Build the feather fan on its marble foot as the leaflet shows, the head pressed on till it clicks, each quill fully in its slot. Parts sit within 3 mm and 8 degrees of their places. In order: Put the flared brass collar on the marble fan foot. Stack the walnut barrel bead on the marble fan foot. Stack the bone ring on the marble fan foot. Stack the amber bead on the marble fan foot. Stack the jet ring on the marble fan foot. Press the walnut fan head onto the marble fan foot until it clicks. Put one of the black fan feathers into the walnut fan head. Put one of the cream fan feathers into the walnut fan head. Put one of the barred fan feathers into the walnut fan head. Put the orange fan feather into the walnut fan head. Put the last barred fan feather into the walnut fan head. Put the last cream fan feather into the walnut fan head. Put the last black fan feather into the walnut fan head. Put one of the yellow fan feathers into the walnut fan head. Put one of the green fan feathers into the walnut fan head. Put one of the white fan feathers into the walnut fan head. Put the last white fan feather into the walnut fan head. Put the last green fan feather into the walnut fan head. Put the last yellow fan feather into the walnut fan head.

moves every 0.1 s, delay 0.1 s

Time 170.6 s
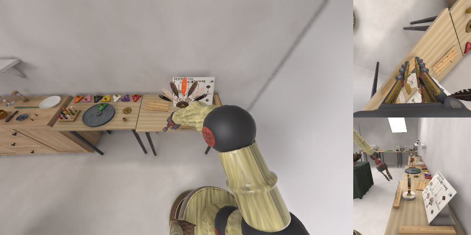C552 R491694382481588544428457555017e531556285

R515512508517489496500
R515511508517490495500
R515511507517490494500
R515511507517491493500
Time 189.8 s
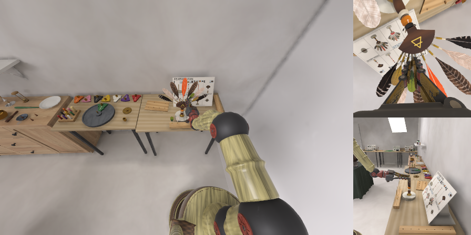C552 R525675431487519597409459496005e542578300

R500499498500500500510
R501498498500500500505
hold
hold
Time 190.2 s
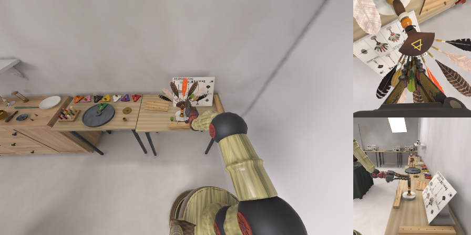C552 R524676431487519597409459496006e542578300

hold
hold
hold
hold
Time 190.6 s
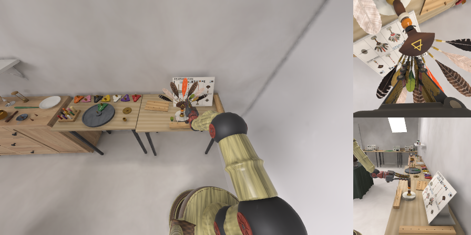C552 R524676430487519597409459496011e542578300

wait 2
R501499490500500500505
R502500479500500498500
R503503465501500495500
R503507456502500491500
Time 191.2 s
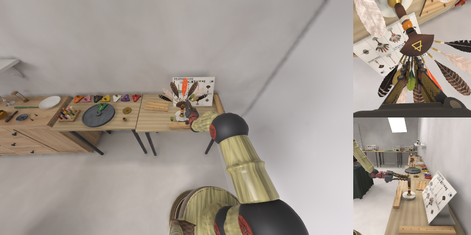C552 R525676425488519597408461496011e542576296

R503514451502500488500
R504520452502501487500
R505530458502501487500
R505538467501501487500
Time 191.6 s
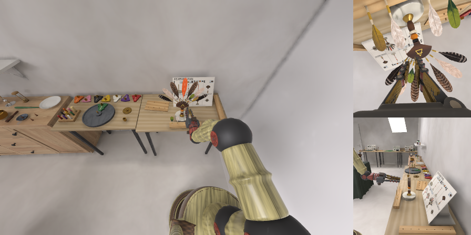C552 R526683406491519598403477496016e540577292

R505547478501501488500
R504550488502500488500
R503552494501500489500
R504548497501501490500
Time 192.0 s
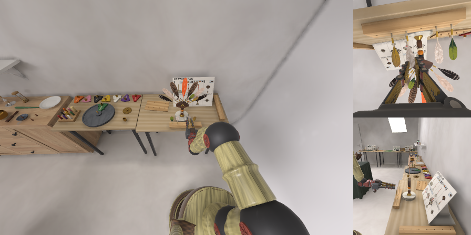C552 R527704398495518598400495496016e537593301

R503536498501501492500
R502523498500500495500
R501509499
R501502498500500499500
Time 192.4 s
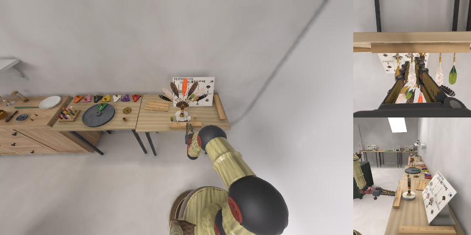C552 R528718397497518598400505497016e535604305

hold
hold
hold
hold
hold
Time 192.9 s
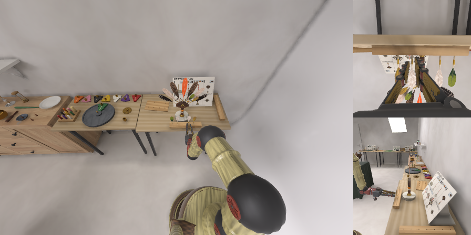C552 R528718398498518598400506497016e535604305

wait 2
R501497505
R501497511500500501500
R500498513
R500499512
R500498509
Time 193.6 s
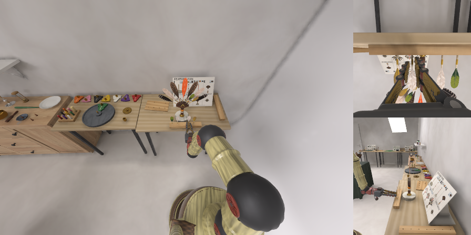C552 R528718402498518598400505497016e535605307

R501497508
hold
R501498501
hold
